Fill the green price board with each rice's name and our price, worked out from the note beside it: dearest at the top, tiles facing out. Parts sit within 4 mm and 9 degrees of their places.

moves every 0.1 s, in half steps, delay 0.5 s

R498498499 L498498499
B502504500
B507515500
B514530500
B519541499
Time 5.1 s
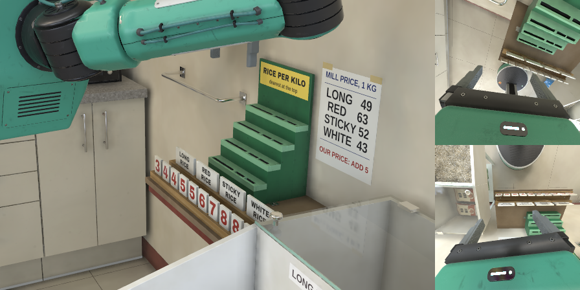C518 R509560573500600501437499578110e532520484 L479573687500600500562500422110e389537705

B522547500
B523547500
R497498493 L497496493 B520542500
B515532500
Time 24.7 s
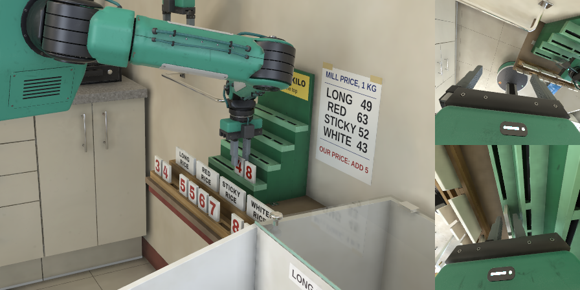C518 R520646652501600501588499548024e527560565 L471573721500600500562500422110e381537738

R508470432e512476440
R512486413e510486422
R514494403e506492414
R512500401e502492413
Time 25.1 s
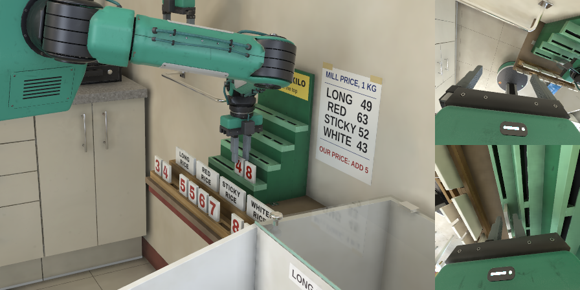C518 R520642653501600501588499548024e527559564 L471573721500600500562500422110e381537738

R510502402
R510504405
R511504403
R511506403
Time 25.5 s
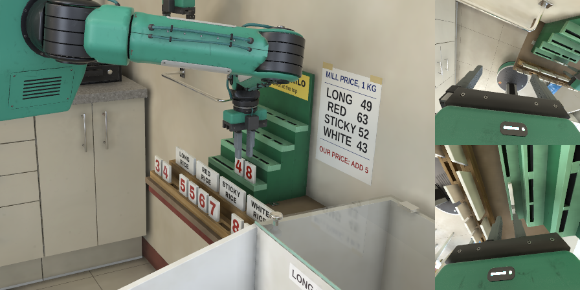C518 R522637638501600501588499548024e530553551 L471573721500600500562500422110e381537738

R511508403
R511510403499500502500
R511510408
R510508419e475490441
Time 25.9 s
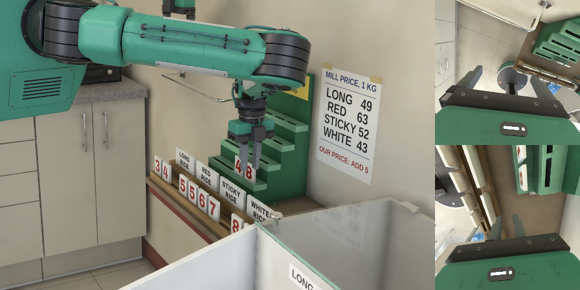C518 R525638616501600501588499548024e529552530 L471573721500600500562500422110e381537738

R508508432
R504506456
R499506477
R500502493
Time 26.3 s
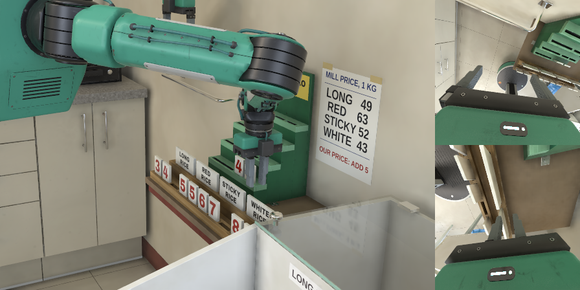C518 R528640595500600501588499548024e524551510 L471573721500600500562500422110e381537738

hold
hold
hold
hold
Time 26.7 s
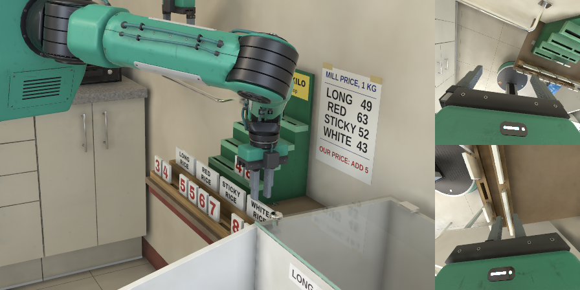C518 R529642582500600501588499548024e519549498 L471573721500600500562500422110e381537738

hold
R497498500
R496498502
hold
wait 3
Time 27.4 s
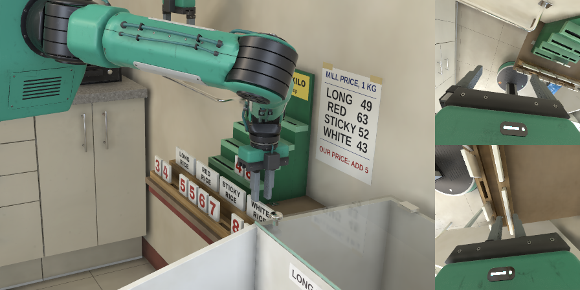C518 R530642582500600501588500548024e518549497 L471573721500600500562500422110e381537738

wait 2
R500512497
R502528497
R501532498
R498528499
R497518500
R496508499
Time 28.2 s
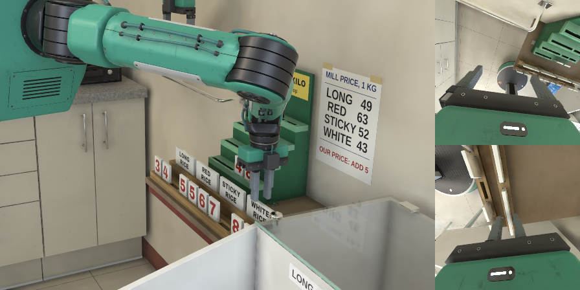C518 R530642582500600501588500548024e518549497 L471573721500600500562500422110e381537738

hold
hold
R499498502498500499482
hold
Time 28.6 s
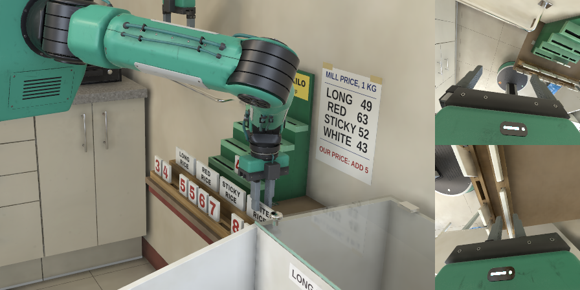C518 R530649581500600500588500548024e519552499 L471573721500600500562500422110e381537738

hold
hold
hold
hold
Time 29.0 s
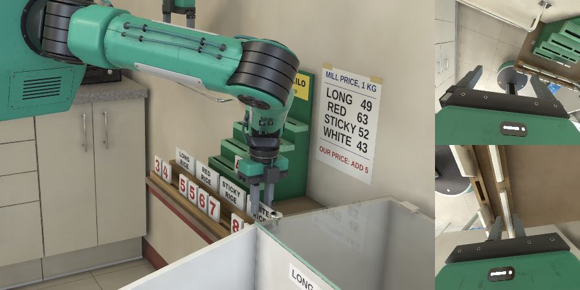C518 R530650581500600501588500548024e519552499 L471573721500600500562500422110e381537738

R498482499
R498464499
R497440500
R496424502
R502412514
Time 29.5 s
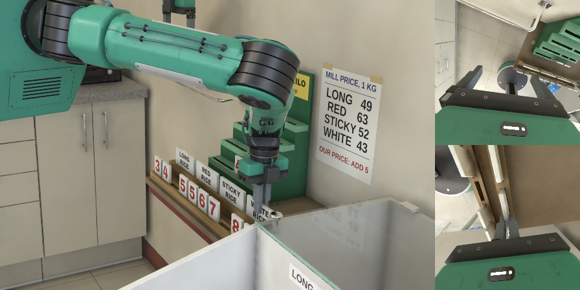C518 R530650582501600500588500548007e519552500 L471573721500600500562500422110e381537738

R508410530e510472514
R499416550e521472536
R487426564
R477438574500500500500
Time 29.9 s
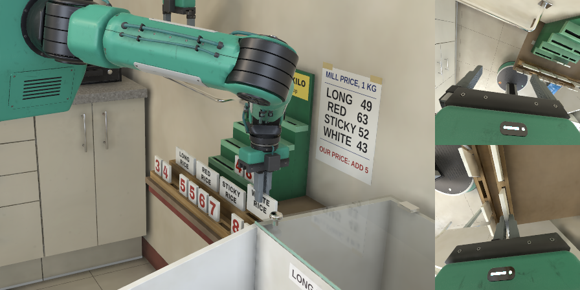C518 R530641582501600500588499548007e518550497 L471573721500600500562500422110e381537738

R468448580
R463458584
R462466586
R461474587e524488595
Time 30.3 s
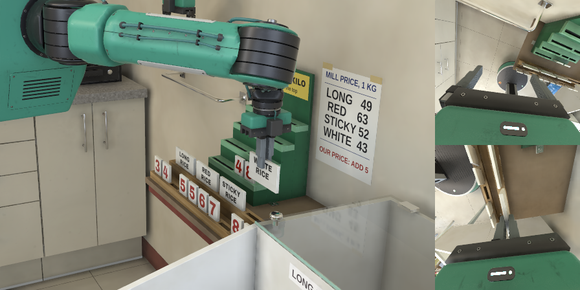C518 R530623590500600500588500548007e519544499 L471573721500600500562500422110e381537738

R458482588e520488597
R458488588
R457494590
R457502590
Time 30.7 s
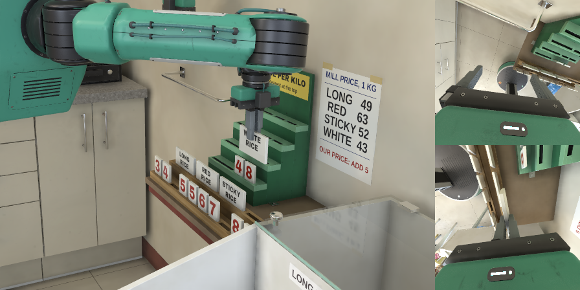C518 R524612608500600500588500548007e526541514 L471573721500600500562500422110e381537738

R460510589
R463518589
R467526586e489514597
R471536584e484518593 Le506504499
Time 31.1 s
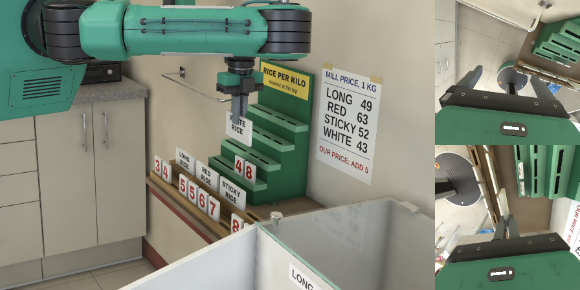C518 R515609628500600500588500548007e530539534 L471573721500600500562500422110e381536738

R476546581
R484558572
R495570563
R505570545
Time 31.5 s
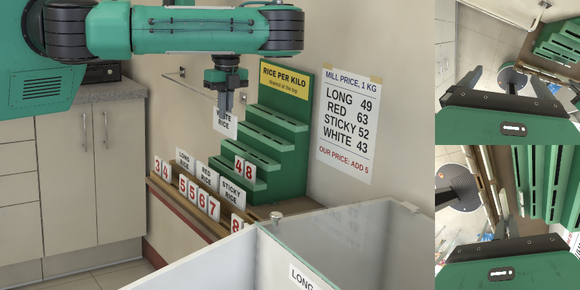C518 R507612648500600499588500548007e530542556 L471573721500600500562500422110e381537738

R510566531
R512550518
R510534507
R506518502
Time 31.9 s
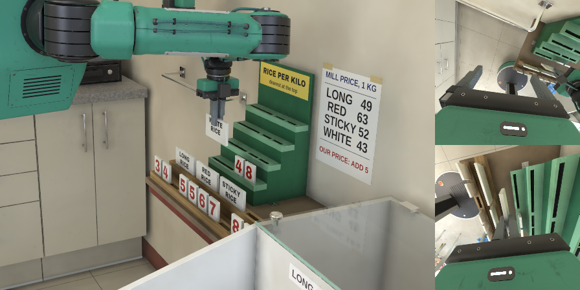C518 R503624665500600499588500548007e526547576 L471573721500600500562500422110e381537738

R503508500
hold
hold
hold
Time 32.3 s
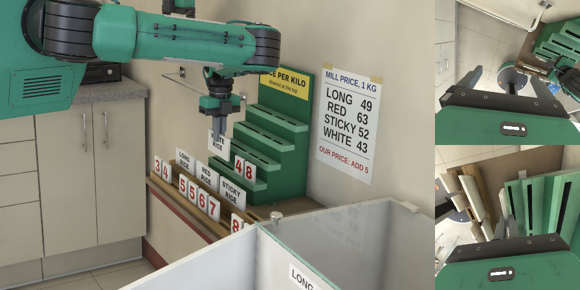C518 R505637672500600499588500548007e522556584 L471573721500600500562500422110e381537738

hold
R500498497
R502498494
hold
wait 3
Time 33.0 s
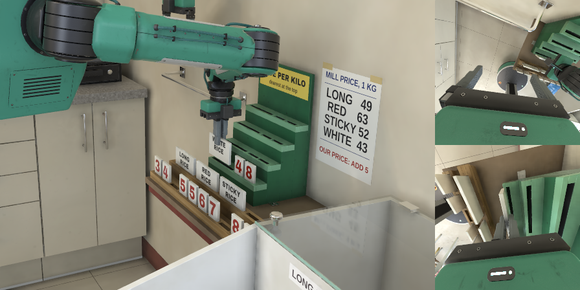C518 R505639673500600500588500548007e521557585 L471573721500600500562500422110e381537738

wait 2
R506504502
R513510506
R508512506
R504510501
R501512498
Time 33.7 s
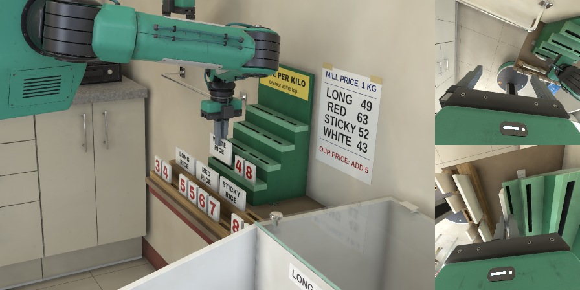C518 R506639672500600500588500548007e521557584 L471573721500600500562500422110e381537738

R500516497
R498520496
R497520498
R498512499
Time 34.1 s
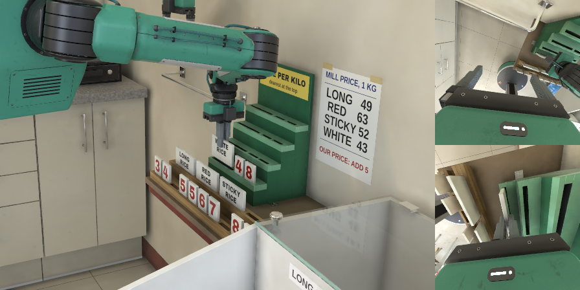C518 R508641674500600500588500548007e521559585 L471573721500600500562500422110e381537738

hold
hold
R498498496500502500517
hold
